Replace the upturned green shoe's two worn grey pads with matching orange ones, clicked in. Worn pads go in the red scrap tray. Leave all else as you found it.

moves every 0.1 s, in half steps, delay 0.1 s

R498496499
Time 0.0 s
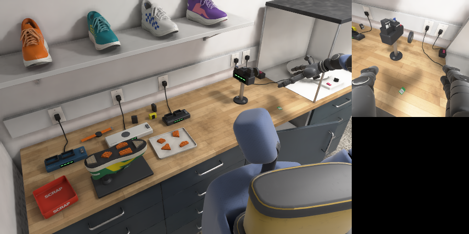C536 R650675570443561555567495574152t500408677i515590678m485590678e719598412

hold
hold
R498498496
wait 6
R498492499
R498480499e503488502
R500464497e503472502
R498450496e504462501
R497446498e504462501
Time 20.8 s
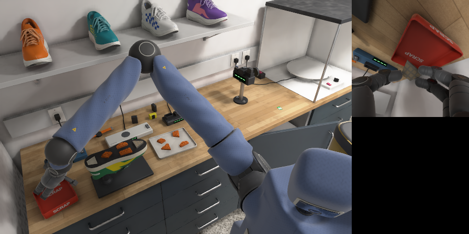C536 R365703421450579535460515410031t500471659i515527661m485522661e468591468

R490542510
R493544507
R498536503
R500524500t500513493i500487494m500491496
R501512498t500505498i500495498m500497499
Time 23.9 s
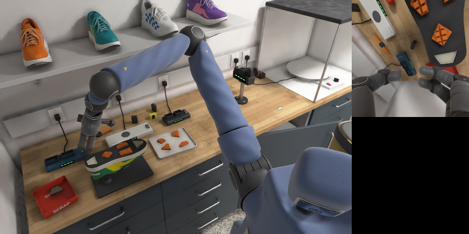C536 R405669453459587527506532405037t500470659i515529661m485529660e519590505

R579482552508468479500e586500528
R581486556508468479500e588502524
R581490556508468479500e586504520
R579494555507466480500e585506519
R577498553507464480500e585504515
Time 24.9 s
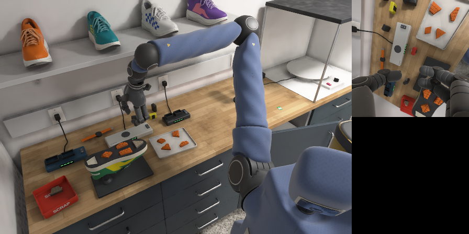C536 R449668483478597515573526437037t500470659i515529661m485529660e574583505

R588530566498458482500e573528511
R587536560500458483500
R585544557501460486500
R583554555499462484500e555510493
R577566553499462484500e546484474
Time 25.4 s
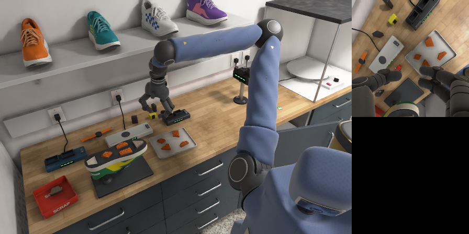C536 R473679500488599506595513471037t500470659i515529661m485529660e593590506

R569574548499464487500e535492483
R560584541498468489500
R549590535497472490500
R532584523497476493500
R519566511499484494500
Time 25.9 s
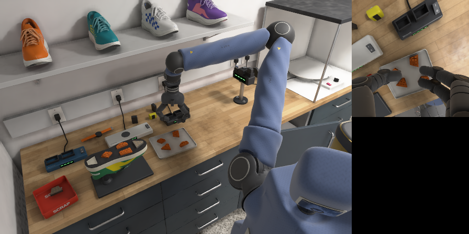C536 R490702512498600500600502502037t500470659i515529661m485529660e599593507

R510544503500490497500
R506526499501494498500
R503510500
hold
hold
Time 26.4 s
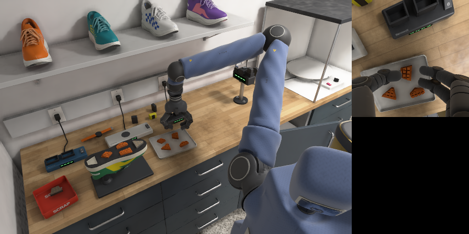C536 R492712513500600500600500509037t500470659i515529661m485529660e598596509

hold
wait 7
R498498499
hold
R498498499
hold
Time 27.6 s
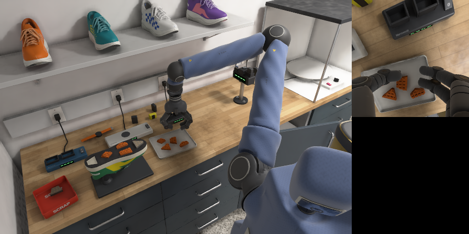C536 R491712513500600500600500509037t500470659i515529661m485529660e598596509

hold
R496494485
R492492470
R486488451500498500500
R481486437
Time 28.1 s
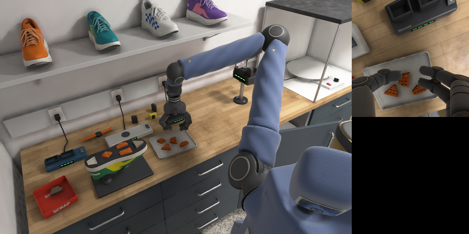C536 R490711507500600500600500509037t500470659i515529661m485529660e596595509

R483494445
R489504465
R495506484
hold
hold
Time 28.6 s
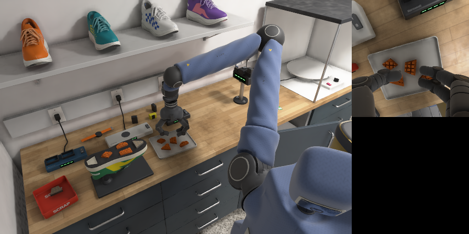C536 R487711499500600500600500510037t500470659i515529661m485529660e593596511

hold
R501496498
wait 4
R501508498
R501520498
R501528498
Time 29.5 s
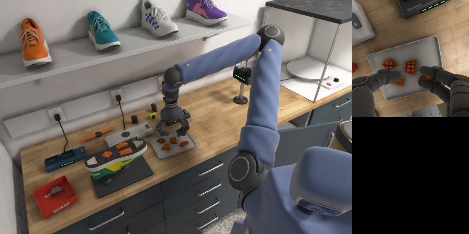C536 R487712499500600500600500510037t500470659i515529661m485529660e593596511

R503530500
R501526498
R501518498
R501510498
hold
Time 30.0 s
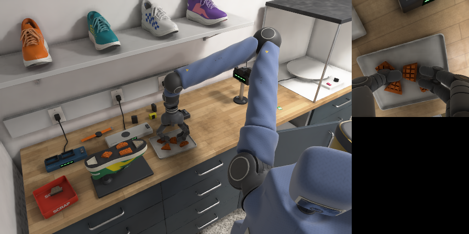C536 R487720499500600500600500510037t500470659i515529661m485529660e591600514

hold
Rt500504500i500495500m500495500
Rt500505500
Rt500505500i500494500m500495500
Rt500503500i500494500m500495500
Rt500502500i500494500m500495500
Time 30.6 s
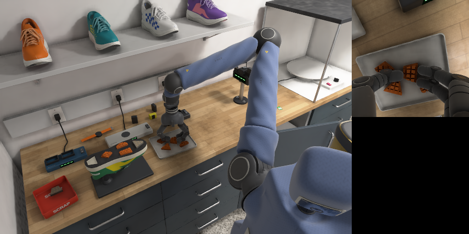C536 R487720499500600500600500510027t500474659i515524661m485524660e591600514

Rt500498499i500499499m500499499
Rt500505497i500495497m500495497
Rt500511494i500491495m500491495
Rt500516492i500487494m500488494
hold
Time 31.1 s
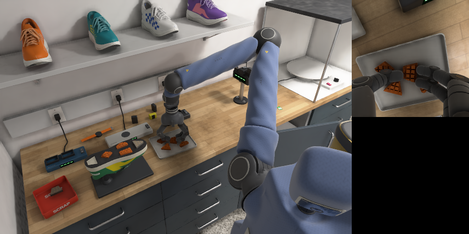C536 R487720499500600500600500510026t500473659i515522660m485522660e591600514

Rt500518491i500485493m500486494
hold
hold
R501494498
R501488498
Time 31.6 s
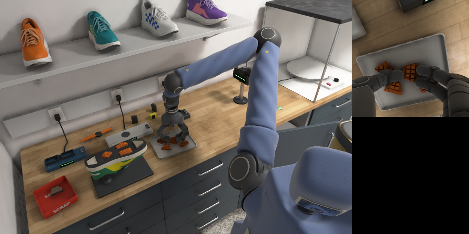C536 R487720499500600500600500510026t500474659i515522660m485522660e591599514

R500482497
R500476497502498501500
R498466496505498504500
R497452493508498506500
R494434488513496509500
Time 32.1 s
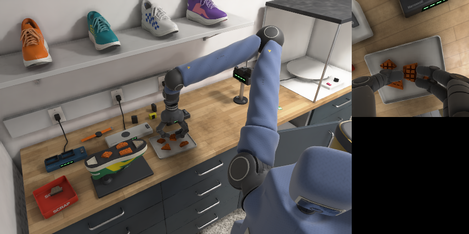C536 R487712499497600503599502511026t500474659i515522660m485522660e594596510

R488416482516494512500
R477406471521492515500
R464404461523490519500
R452412450520488520500e498488489
R443420442516488519500e474512518
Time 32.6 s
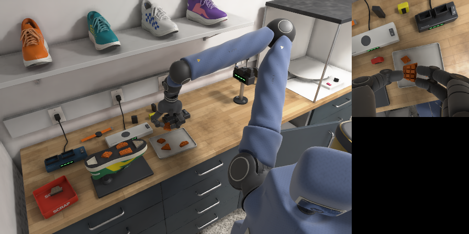C536 R480690492483597520597513519026t500474659i515522660m485522660e598588502

R431432435512488518500e456504520
R423444429508486516500
R419456421503486512500
R414466421499484509500
R411476421493484503500
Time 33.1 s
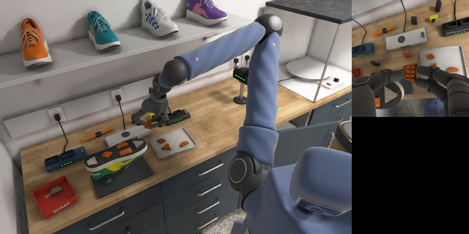C536 R457673472467591525591524534026t500474659i515522660m485522660e580581501

R413482422490486497500
R418488429487486491500e386504514
R425494433487488488500t500519489i500486494e386510514
R429500441488490486500e397494489
R435500440489490485500
